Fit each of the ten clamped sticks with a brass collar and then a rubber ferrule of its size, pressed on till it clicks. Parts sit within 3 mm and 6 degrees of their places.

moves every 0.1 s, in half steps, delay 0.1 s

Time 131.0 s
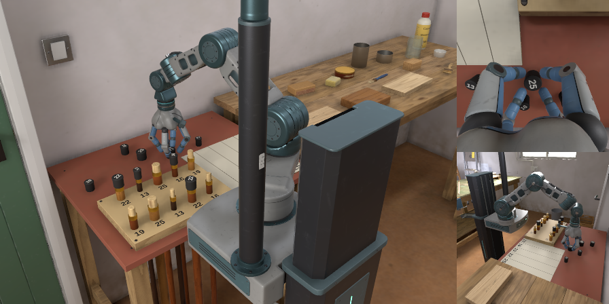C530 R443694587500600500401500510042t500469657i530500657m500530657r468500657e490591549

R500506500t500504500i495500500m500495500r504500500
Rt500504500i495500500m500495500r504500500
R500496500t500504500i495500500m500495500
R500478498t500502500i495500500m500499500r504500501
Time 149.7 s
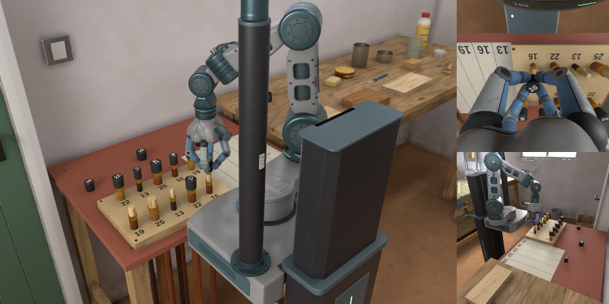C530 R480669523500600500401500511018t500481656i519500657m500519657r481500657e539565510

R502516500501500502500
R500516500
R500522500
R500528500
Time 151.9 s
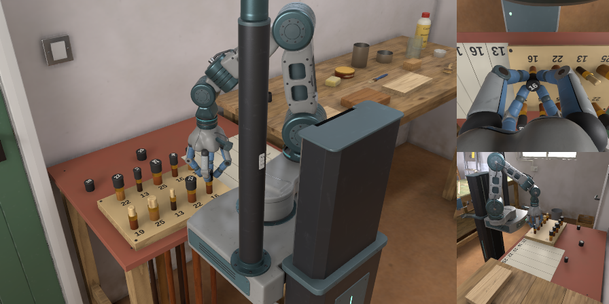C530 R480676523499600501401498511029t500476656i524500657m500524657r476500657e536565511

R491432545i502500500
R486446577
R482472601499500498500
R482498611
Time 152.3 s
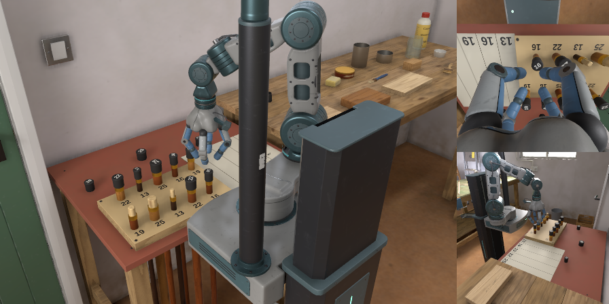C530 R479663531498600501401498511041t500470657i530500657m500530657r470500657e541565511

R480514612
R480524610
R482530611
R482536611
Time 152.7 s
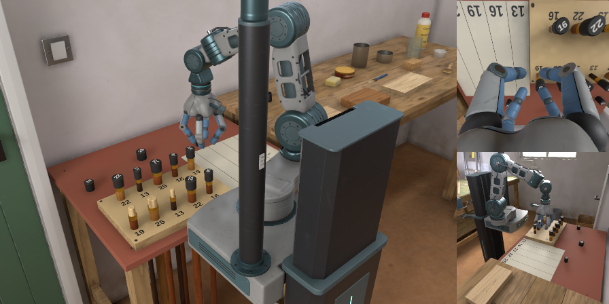C530 R474665557499600499401499511041t500470657i530500657m500530657r470500657e527568523

R482538609
R481540606e451540569
R481544606e454548571
R483548605
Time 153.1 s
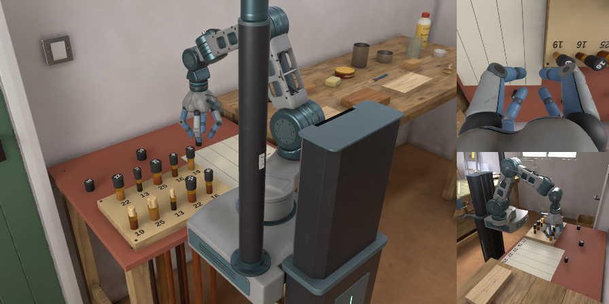C530 R471673579499600499401500511041t500470657i530500657m500530657r470500657e516576537

R481550605
R483548597502500499500
R486544583
R489538563
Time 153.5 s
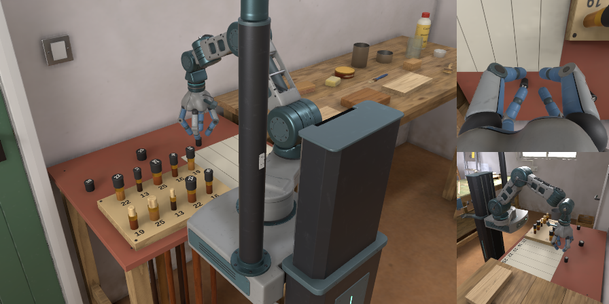C530 R467682600500600499401500511041t500470657i530500657m500530657r470500657e507586552

R492528541
R494518523
R497510512
R499506504
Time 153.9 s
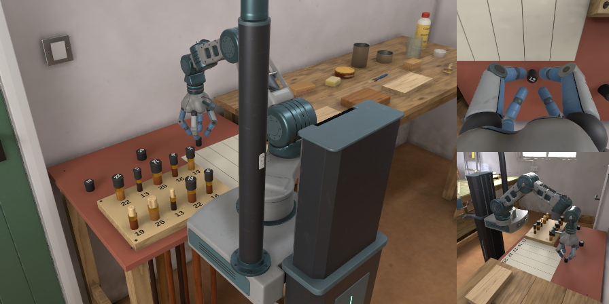C530 R466687607500600499401500511041t500470657i530500657m500530657r470500657e505590556

hold
hold
R500500500
hold
R500504500t500505500i496500500m500495500r505500500
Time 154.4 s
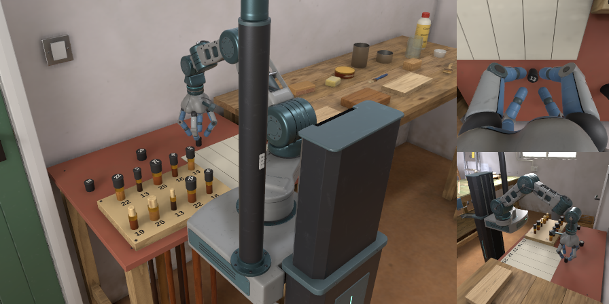C530 R466688608500600500401500511041t500470657i530500657m500530657r470500657e505590556

R500520498
R501536496t500505500r505500500
R501538496t500505500i496500500m500495500r505500500
R500528498t500505500i496500500m500495500r505500500
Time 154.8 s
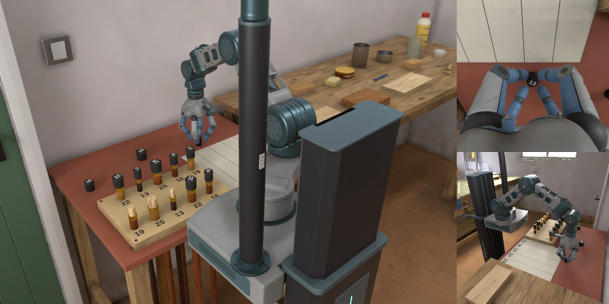C530 R466694607500600500401500511030t500476658i526500657m500525657r476500657e504592558

R500514500t500505500r505500500
Rt500505500i496500500m500495500r505500500
Rt500505500i496500500m500495500r505500500
R500496500t500505500m500495500r505500500
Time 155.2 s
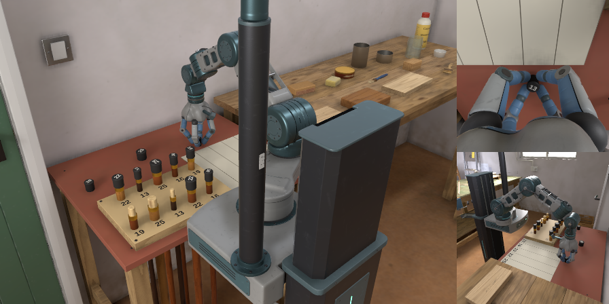C530 R466696607500600500401500511020t500481658i522500657m500520658r481500658e503593558

R500478498t500500499i496500501m500501500r500500499
R499456494t500503499i499500500m500497499r503500499
R498430475t500510495i488500494m500485493r515500493
R497416454t500518491i477500486m500473485r526500485
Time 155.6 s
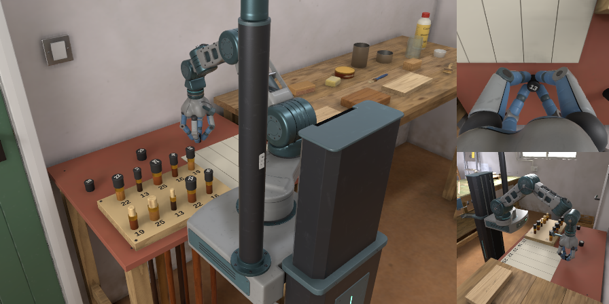C530 R466690606500600500401500511019t500482658i520500658m500520658r481500658e504591557

R492420430t500523487i470500480m500466478r533500479e528454441
R492434414e527454437
R490448403e525458436
R487458398
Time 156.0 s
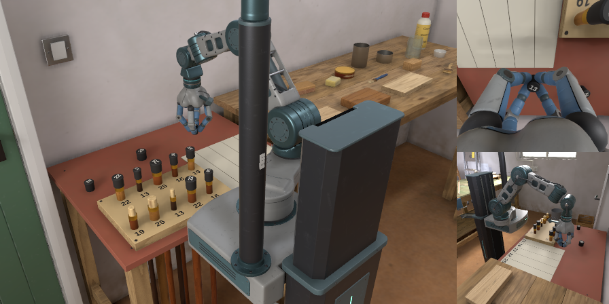C530 R465674591500600501401500511015t500484657i518500656m500518658r483500657e509581545

R488468392
R489472391
R489478391
R489484391
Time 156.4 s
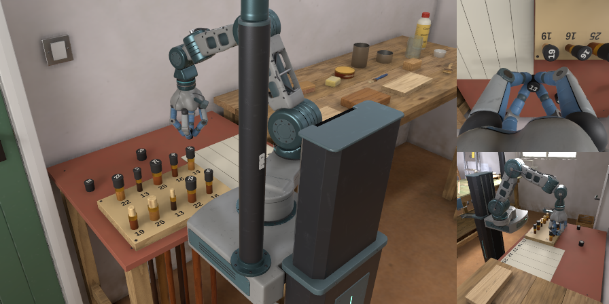C530 R462667567500600501401500511015t500484657i518500656m500518658r483500657e516572529

R489488389
R487490388
R487494388
R487496388
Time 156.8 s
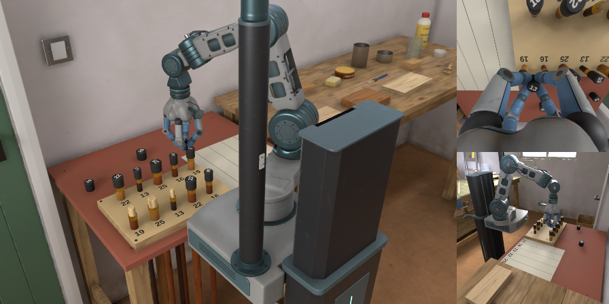C530 R460665547500600501401500511015t500484657i518500656m500518658r483500657e519569522

R487500388
R487502388
R489506391
R488508392
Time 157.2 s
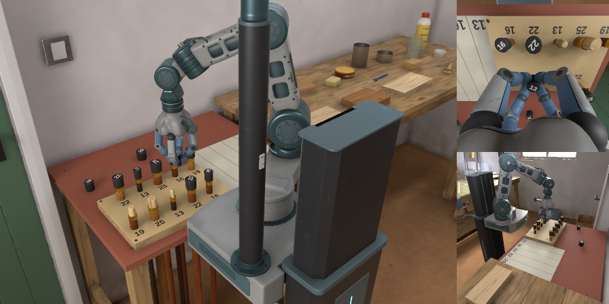C530 R457665521500600501401500511015t500484657i518500656m500518658r483500657e521566516

R491512407e486504480
R491512426
R495512452
R496512472
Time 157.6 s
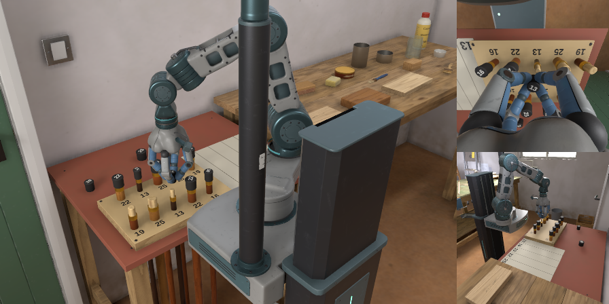C530 R455668505500600501401500511015t500484657i518500656m500518658r483500657e517567512

R499508487t500516491i479500487m499474484r524500485
R501504494t500515492i480500489m499476486r523500487e494496507
hold
R498502501m499475486
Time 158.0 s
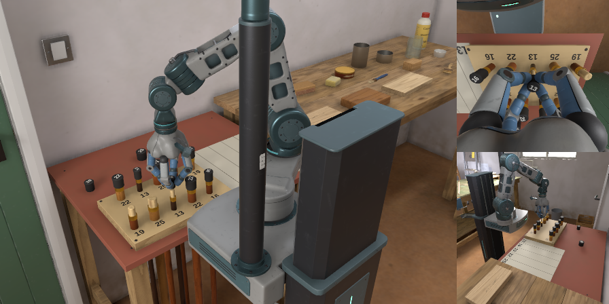C530 R455669503500600500401500511016t500483657i518500656m500518658r483500657e516567513

hold
hold
R501504502
R503508503501500502500
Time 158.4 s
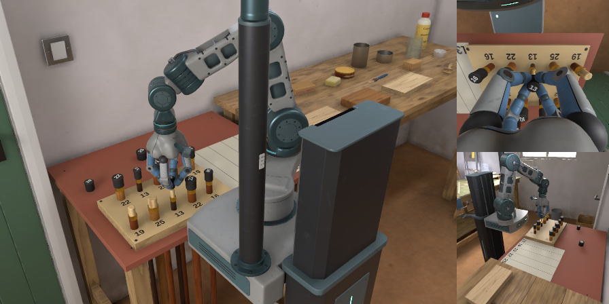C530 R455670503500600500401500511016t500483657i518500656m500518658r483500657e516567513

R504512501
R500516500
R500524500
R500530500
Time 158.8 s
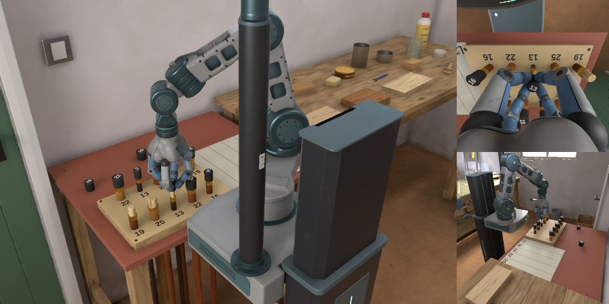C530 R456672503499600501401499511016t500483657i518500656m500518658r483500657e516567513

R500526500
R500520500
R500516500
R500510500
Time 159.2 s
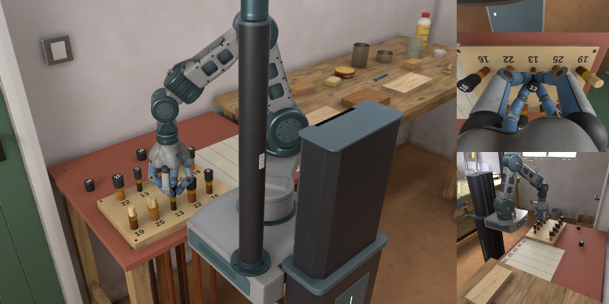C530 R456677503499600501401499511016t500483657i518500656m500518658r483500657e512568512

R500502500t500517491i477501486m499472483r526501484
R500496500t500519490i474501484m499470481r529501482
R500496500t500521488i471501481m499467478r532501479
Rt500519490i474501484m499470481r529501482
R500496500t500520489i473501483m499468479r530501481
